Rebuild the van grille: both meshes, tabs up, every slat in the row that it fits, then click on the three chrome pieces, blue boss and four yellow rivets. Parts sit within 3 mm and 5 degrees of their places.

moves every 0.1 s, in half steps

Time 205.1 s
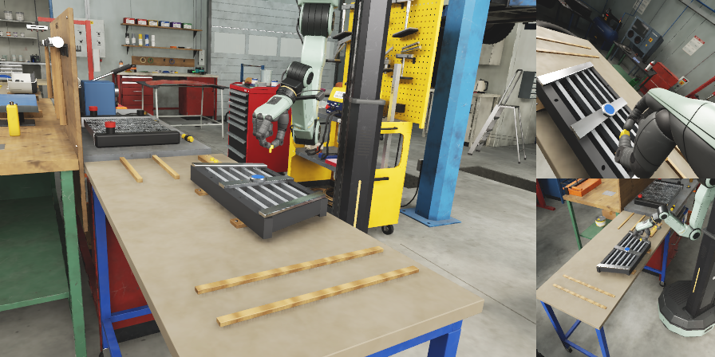C516 R506563557492599493433489427003t522540628i524568631m508554575r486551567e540564653

R559504420500520498500
R562504419500522498500
R562504417498524500500
R562508417498524500500
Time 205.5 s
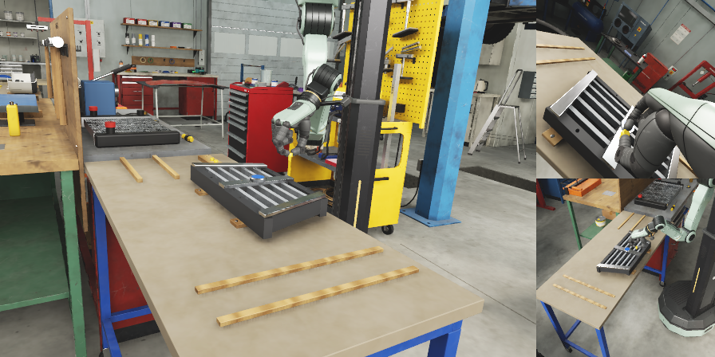C516 R519564539491599494420489440003t522540628i524568631m508554575r486551567e543561636

R559518420500524500500
R552532431500522500500
R534548455498514500500
R516556478498506500500
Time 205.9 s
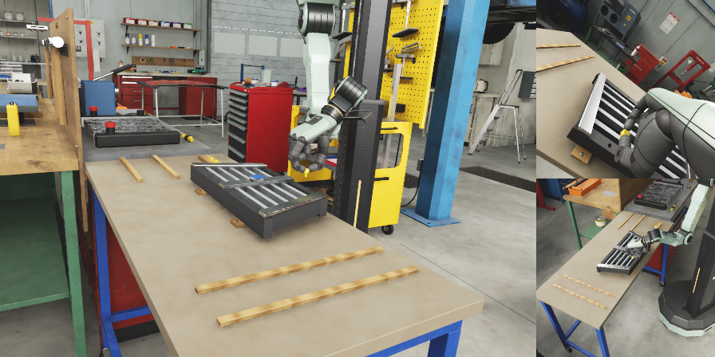C516 R529573526490599496413489452003t522540628i524568631m508554575r486551567e548556623

R503546494
R500530502
R500516502
hold
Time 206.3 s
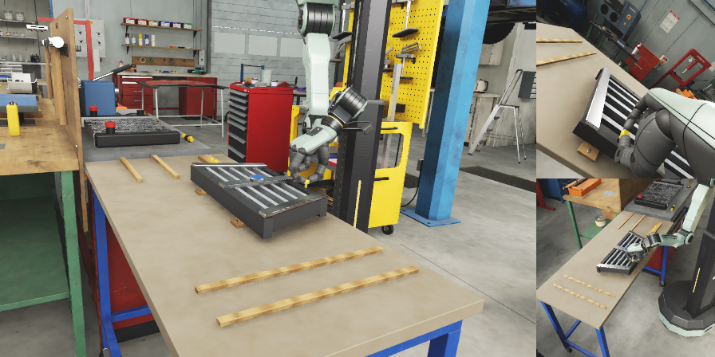C516 R529578525490599495413489452003t522540628i524568631m508554575r486551567e548557625

hold
hold
hold
hold
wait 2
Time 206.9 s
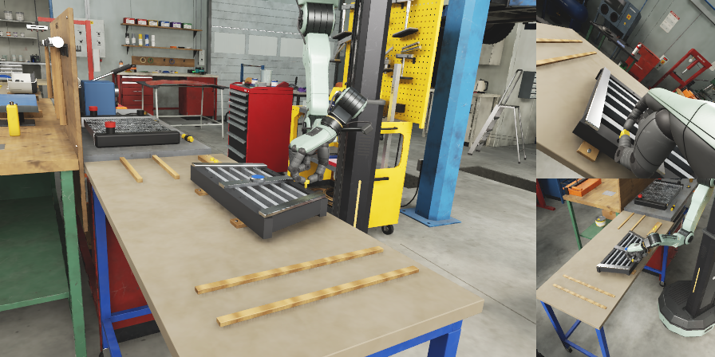C516 R529578525490599495413489452003t522540628i524568631m508554575r486551567e548557626

R500500502500500498500
R501500504499500494500
R501504506
R501508504498500498500
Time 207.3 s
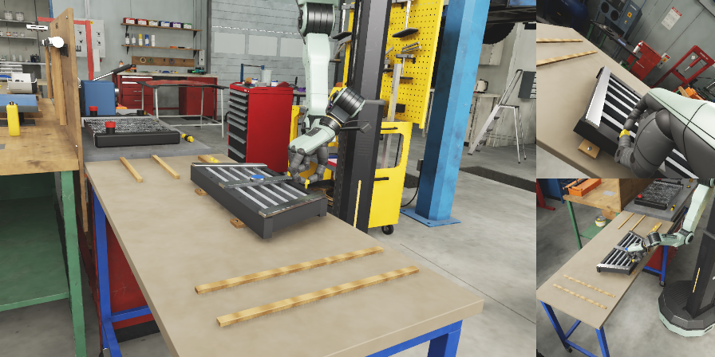C516 R529579526493600494413491452003t522540628i524568631m508554575r486551567e547558626

R502510500
R500510498
R500512500
R500512500
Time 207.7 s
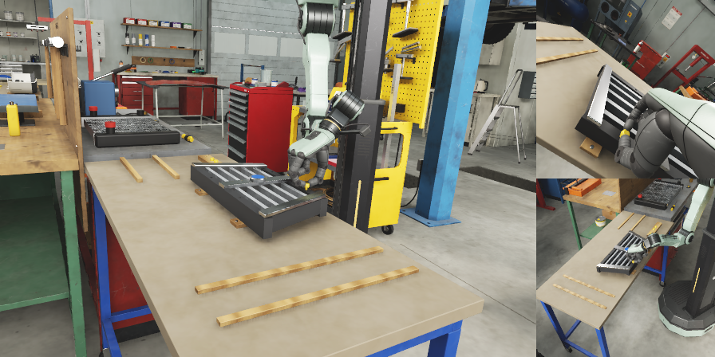C516 R530582526493600494413491452003t522540628i524568631m508554575r486551567e547558628

R500508500
R500504502
hold
R500500500
hold
R500500500t502515493i503487493m500500501r500500501
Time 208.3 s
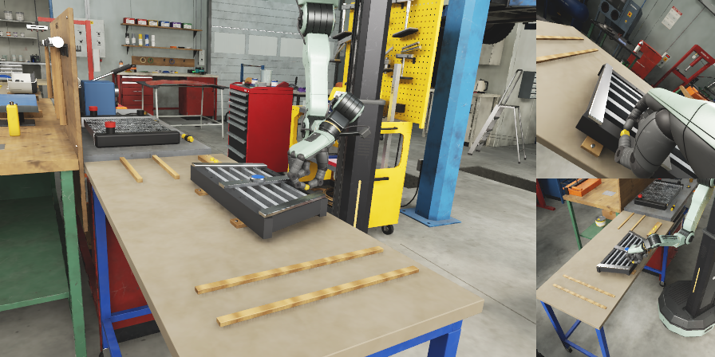C516 R530582526493600494413491452003t522540628i524568631m508554575r486551567e547558628

R500504500t503521489i504482489
R500508500i504481488
R500514500t503522488i503479487
R500524500
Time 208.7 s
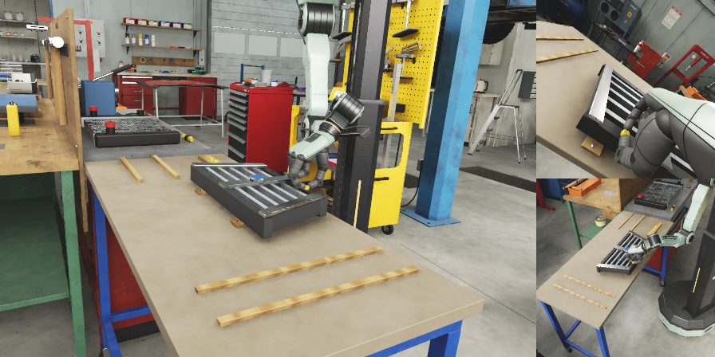C516 R530583526493600493413491452003t522540628i524569631m508554576r486551568e547558628

R500532502
R498534500
R498534500
hold
Rt502522490r500500499
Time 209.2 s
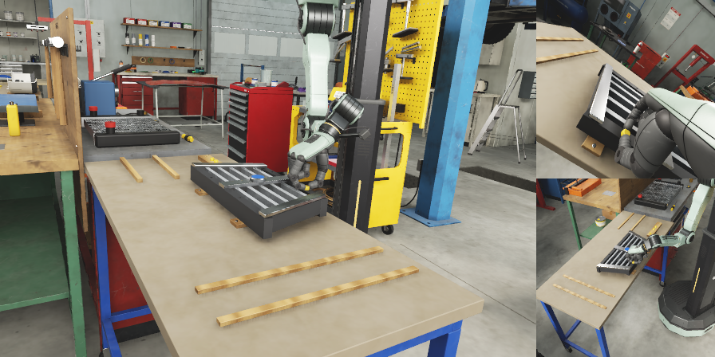C516 R530583526493599492413490452003t522540627i525569630m508554576r486551568e547558629

hold
R498526500t501514495i502487493
R498510500t500502499i500497499r500500501
R498498500t500499500i501500500r500500501
